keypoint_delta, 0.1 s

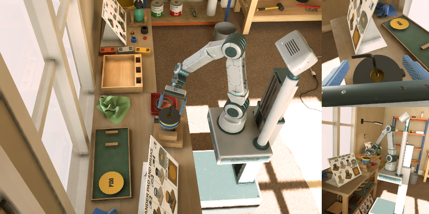R 82 1305 1081, -28 54 -80, -94 0 33, 110. Base. Camera 1530, 2 77 64, 100 -2 0

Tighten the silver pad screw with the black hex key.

R496475487507531522507531522 B500500500
